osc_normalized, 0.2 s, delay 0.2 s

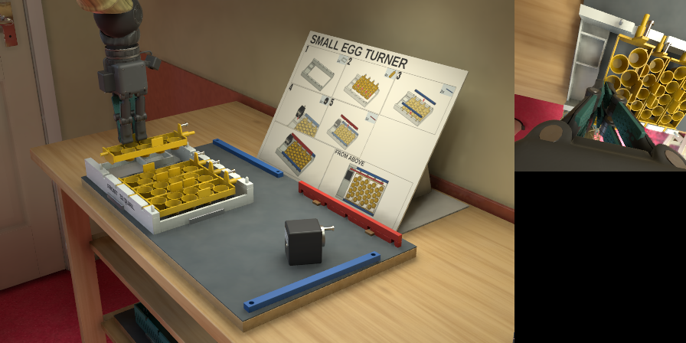R 735 -260 116, 1 -1 -100, -34 -94 1, 2. Camera -108 -1208 573, 73 56 -40, 60 -80 -2

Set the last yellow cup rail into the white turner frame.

[0.000, 0.000, 0.000, 0.000, 0.000, 0.000, 1.00]
